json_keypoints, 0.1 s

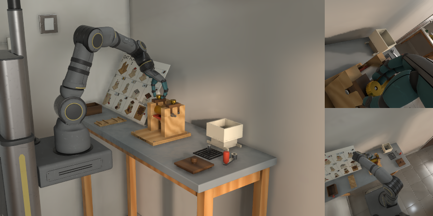R 471 29 162, 0 0 -100, 30 -95 0, 32, tips 12 18 105, 20 62 106, 6 62 105. Base. Camera -492 -1412 610, 54 79 -28, 83 -56 -1
{"arm": {"points": [470.9, 29.1, 282.3, 463.1, 53.9, 162.3, 478.6, 4.7, 162.2], "thumb": [12.5, 17.8, 104.7], "index": [20.4, 61.6, 105.5], "middle": [5.5, 62.4, 105.1]}, "base": [0.0, 0.0, 0.000]}

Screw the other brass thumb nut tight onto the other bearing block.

{"arm": {"points": [469.9, 29.2, 283.1, 451.1, 46.5, 163.1, 488.4, 12.1, 163.0], "thumb": [12.6, 17.2, 104.7], "index": [20.3, 60.7, 105.6], "middle": [5.5, 61.1, 105.6]}, "base": [0.1, -0.1, 0.000]}
